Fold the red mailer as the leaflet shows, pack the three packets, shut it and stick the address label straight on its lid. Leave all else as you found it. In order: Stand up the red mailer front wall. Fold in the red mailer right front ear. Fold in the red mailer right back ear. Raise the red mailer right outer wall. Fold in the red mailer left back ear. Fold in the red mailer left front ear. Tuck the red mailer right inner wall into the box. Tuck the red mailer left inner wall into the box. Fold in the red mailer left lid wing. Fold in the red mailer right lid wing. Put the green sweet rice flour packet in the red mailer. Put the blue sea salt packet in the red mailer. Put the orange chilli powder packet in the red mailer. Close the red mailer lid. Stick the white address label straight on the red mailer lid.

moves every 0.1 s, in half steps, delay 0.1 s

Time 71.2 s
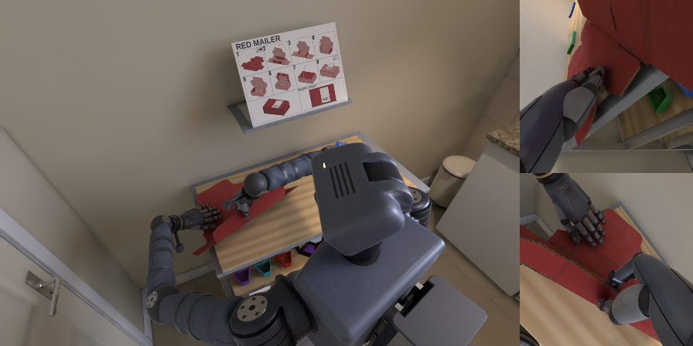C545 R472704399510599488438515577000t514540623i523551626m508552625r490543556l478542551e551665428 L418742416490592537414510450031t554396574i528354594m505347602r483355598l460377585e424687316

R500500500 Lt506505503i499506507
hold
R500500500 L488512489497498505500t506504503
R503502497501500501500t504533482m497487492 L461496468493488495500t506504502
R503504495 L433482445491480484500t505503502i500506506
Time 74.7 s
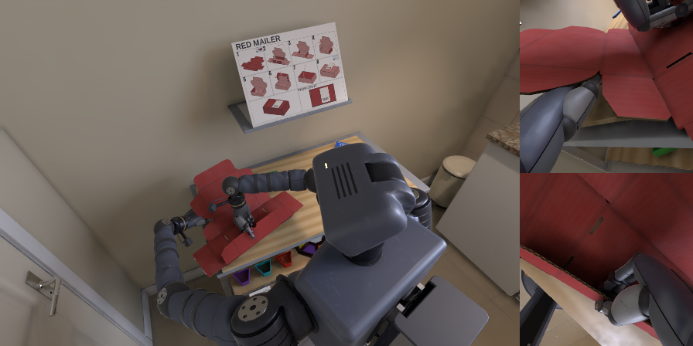C545 R475731395554555437465583543000t516536624i523548625m505548625r490543556l478542551e538678416 L428741419520593529436535431030t555396575i527357596m505347602r483355598l460377585e428690320

L518490481493510495500
R499512501489500494500 L515492484495512497500t502500499i500500501
R500510500495500497500 L516494485497512500500
R503504497504498504500e514498509 L516494485500508500500t504501499
R505498493516498515500e530494522 L517496483500506500500t506501499
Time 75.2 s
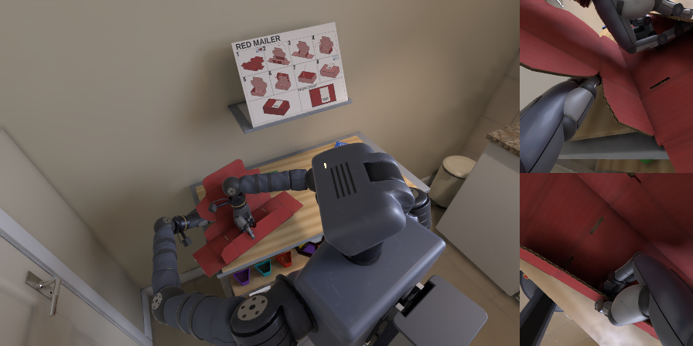C545 R475731395553557437464582544000t516536624i523548625m506548625r490543556l478542551e539678417 L432738414524594523432534435029t551395575i527356597m505347602r483355598l460377585e426690317

R508490491528500526500 L517496483499508501500t507502499
R514486485542500538500m499488493 L518498481498510504500t508502499
R518484481555500547500 L517498483501506507500t505502500
R521486479562500552500 L514500482504504510500t506502500
R521492479555500547500 L511500488504504510500t508503500
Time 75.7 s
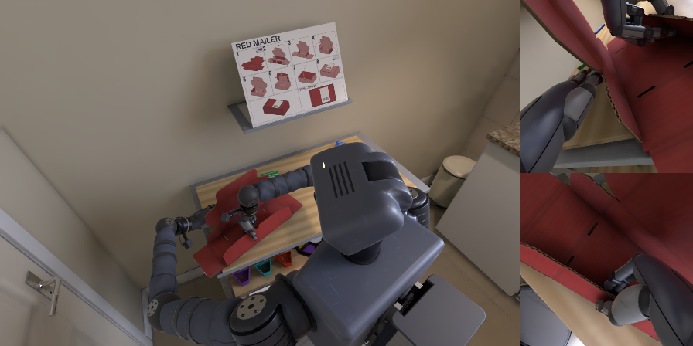C545 R477729393529590467442544569000t515536624i523548625m505549623r490543556l478542551e551676424 L436737410523595521428532439028t552395574i527357597m505347602r483355598l460377585e424690312

R518496481543498539500 L509502489504502510500t509503500
R515500484539498535500 L508504491504502510500
R515502484540500534500e500514494 L508504491504502510500t508503500
R515506484540502534500e493514493 L508504491505502512500t507503500e491494481
R515508484540500534500 L508504488505502512500t507503500
